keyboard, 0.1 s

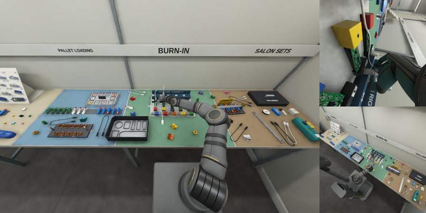R 33 648 683, 10 61 79, -97 -11 21, 7, tips 8 26 89, 14 54 93, 6 38 53. Base. Head 0 48. Camera 698, 0 74 67, 100 0 0

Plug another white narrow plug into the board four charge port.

> a1 r2 z4 thumb 1 1 0 index 0 -1 0 middle 0 0 1
